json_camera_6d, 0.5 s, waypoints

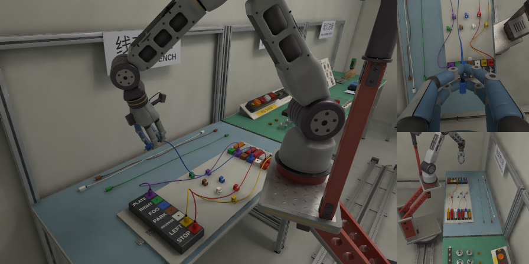R -142 29 842, 20 75 63, 70 34 -63, 0, tips 19 -3 146, 18 5 146, -18 11 145, -18 -12 145. Base. Camera 1527, 3 -90 -44
{"arm": {"position": [-0.142, 0.029, 0.842], "rotation": [0.688, -0.565, 0.455, 0.696, 0.337, -0.634], "gripper": 0.000, "thumb": [0.019, -0.003, 0.146], "index": [0.018, 0.005, 0.146], "middle": [-0.018, 0.011, 0.145], "ring": [-0.018, -0.012, 0.145]}, "base": [0.000, 0.000, 0.000]}

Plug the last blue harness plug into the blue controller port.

{"arm": {"position": [-0.079, 0.016, 0.779], "rotation": [0.616, -0.701, 0.360, 0.723, 0.323, -0.610], "gripper": 0.000, "thumb": [0.019, 0.038, 0.110], "index": [0.018, -0.047, 0.090], "middle": [-0.018, -0.042, 0.093], "ring": [-0.018, 0.041, 0.095]}, "base": [0.000, 0.000, 0.000]}
